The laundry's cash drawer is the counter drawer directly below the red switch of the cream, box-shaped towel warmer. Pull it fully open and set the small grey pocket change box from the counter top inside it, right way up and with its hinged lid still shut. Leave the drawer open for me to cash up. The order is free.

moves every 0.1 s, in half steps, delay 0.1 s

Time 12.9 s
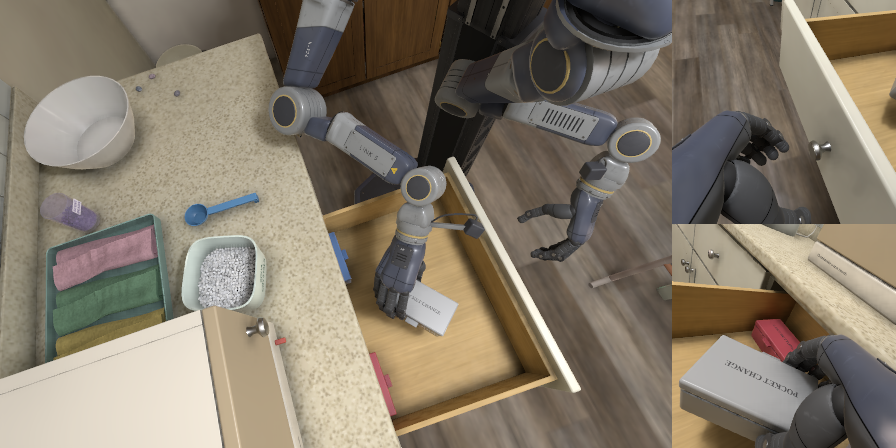C568 R517680276510594468449478417068t515506624i522589625m504589625r488589621l472585609e464638365 L583678307438578503470473592061t515491624i521415625m504416625r488415622l473413609e550645377

R501554502e510512510
R499536503e507508505
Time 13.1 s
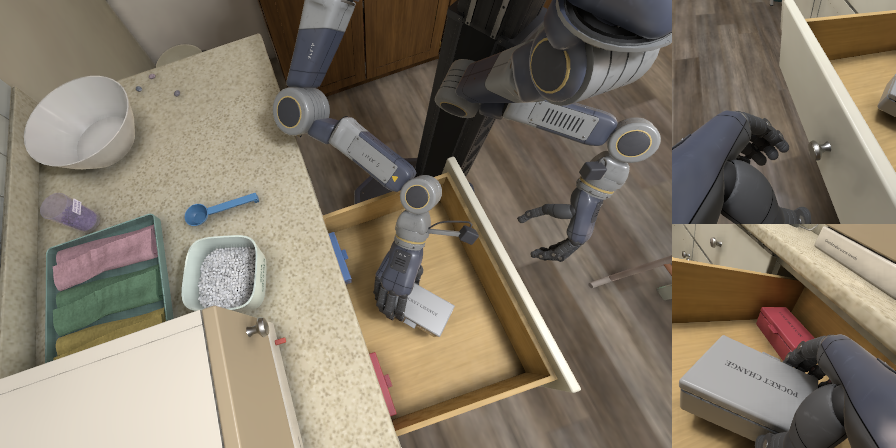C568 R517688276510594468449478417068t515506624i522589625m504589625r488589621l472585609e466640367 L583678307438578503470473592061t515491624i521415625m504416625r488415622l473413609e550645377

R499524503
R501518502
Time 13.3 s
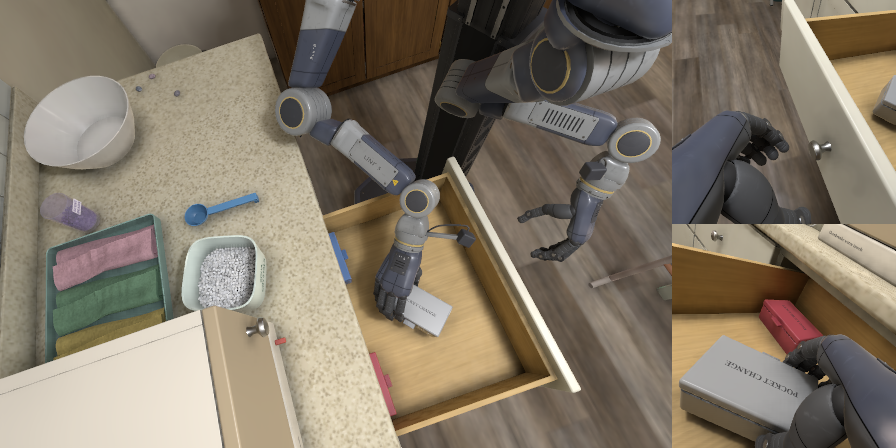C568 R517692276510594468449478417068t515506624i522589625m504589625r488589621l472585609e467641367 L583679307438578503470473592061t515491624i521415625m504416625r488415622l473413609e550645377

R499518503
R499518503
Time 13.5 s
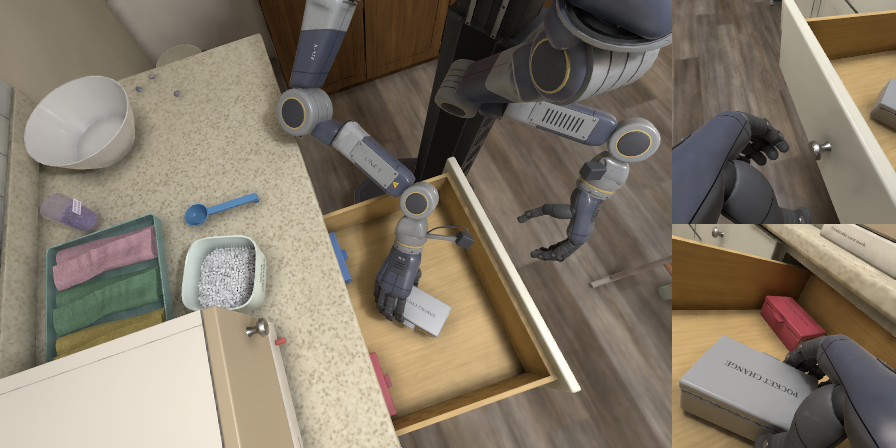C568 R517694276510594468449478417068t515506624i522589625m504589625r488589621l472585609e467641368 L583679307438578503470473592061t515491624i521415625m504416625r488415622l473413609e550645377

hold
hold
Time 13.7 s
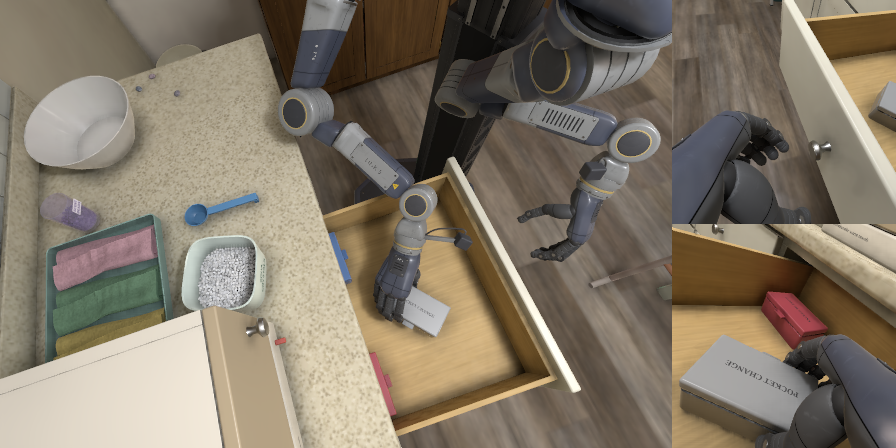C568 R517696276510594468449478417068t516506624i522589625m504589625r488589621l472585609e468642368 L583678307438578503470473592061t515491624i521415625m504416625r488415622l473413609e550645377

R501498502
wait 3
R499498503 L502498504
R497500504
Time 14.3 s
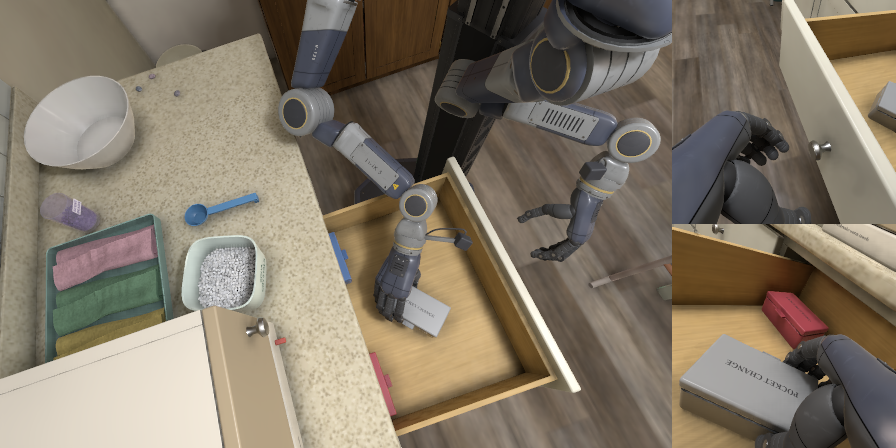C568 R517696276510594468448478417068t516506624i522589625m504589625r488589621l472585609e468642368 L583678307438578503470473592061t515491624i521415625m504416625r488415622l473413609e550645377

hold
hold
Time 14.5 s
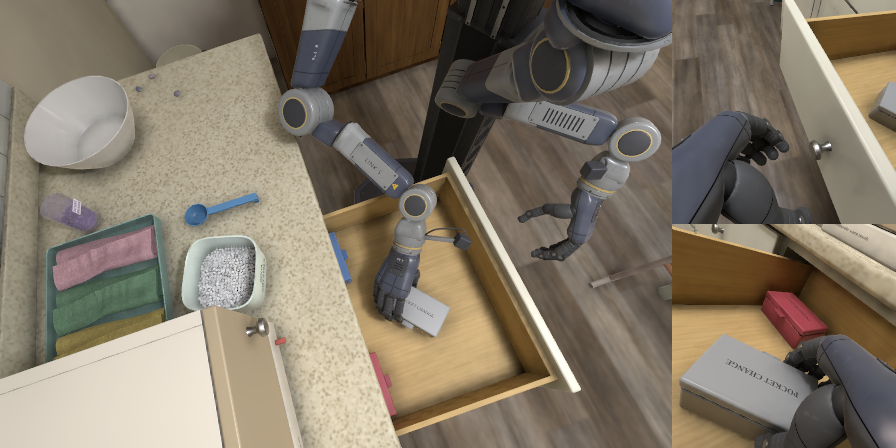C568 R516696277510594468448478417068t516506624i522589625m504589625r488589622l472585609e468642368 L583678307438578503470473592061t515491624i521415625m504416625r488415622l473413609e550645377

hold
Rt500523498i499487500m500493500r500497500
R501502502t499500500i500499500m500499500r500500501
Rt500499500i500501500m500501500r500502500l500502500
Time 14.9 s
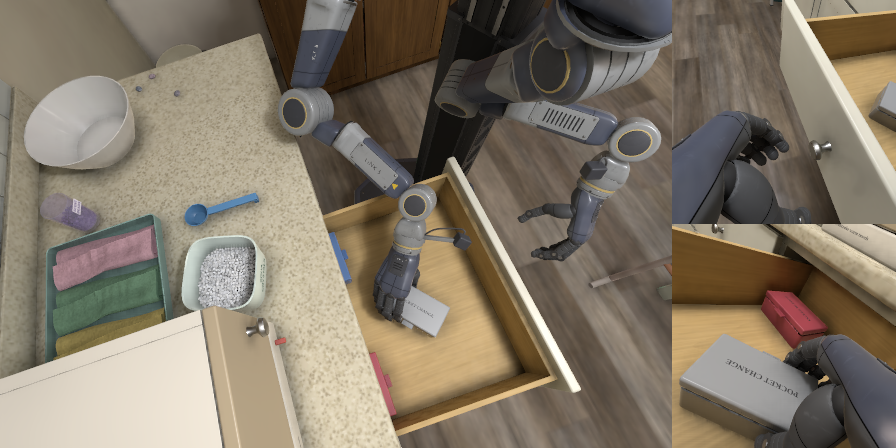C568 R516696277510594468448478417069t516506624i521590625m504589625r488589622l472585609e468642369 L583678307438578503470473592061t515491624i521415625m504416625r488415622l473413609e550645377

Rt500498500i500503500m500503500r500503500l501500501
R501500502t500498500i500503500m500504500r500504500l500504500
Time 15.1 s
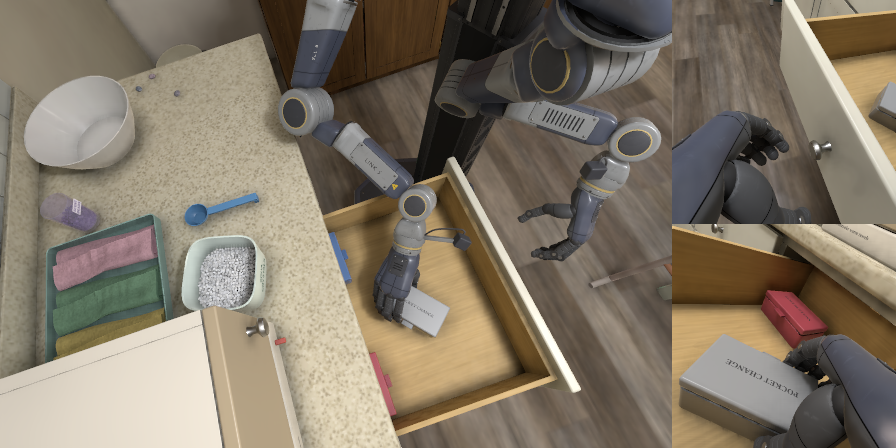C568 R516696276510594468448478417072t516503624i521591625m504590625r488590622l472586609e468642368 L583678307438578503470473592061t515491624i521415625m504416625r488415622l473413609e550645377

Rt500491499i500507500m500508500r500507500l500508498
R501494502t499486499i500513499m500514500r500512500l500512495
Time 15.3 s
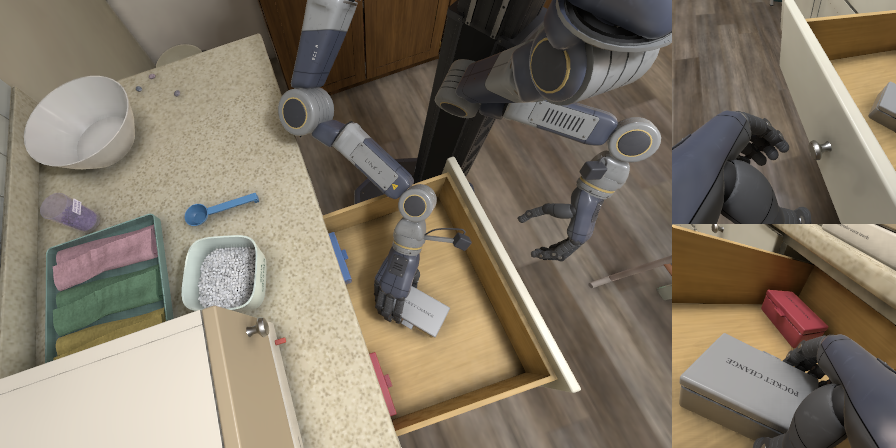C568 R516696277510594468448478417075t516502624i521593625m504592625r488593622l473588610e468642368 L583678307438578503470473592061t515491624i521415625m504416625r488415622l473413609e550645377

R499490503t499486498
R498482501t499493499r500508500l499510495
